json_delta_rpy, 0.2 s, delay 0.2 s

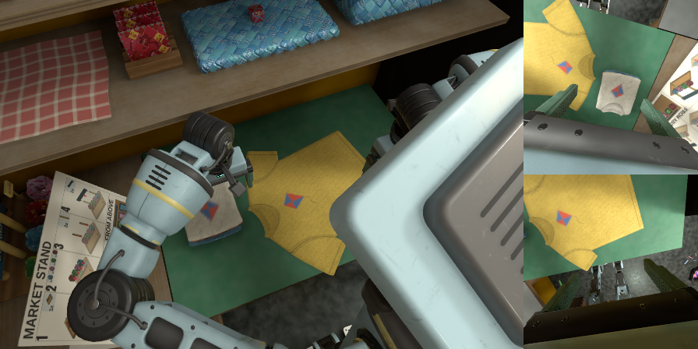R 351 -104 305, 0 0 -100, 0 -100 0, 110. L 437 281 313, 0 0 -100, 0 100 0, 110. Base. Camera 59 302 980, 50 -15 -86, -35 -94 -4

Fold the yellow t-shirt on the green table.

{"base": {"forward": 4.4, "left": 3.7, "turn_left": 0.0}}
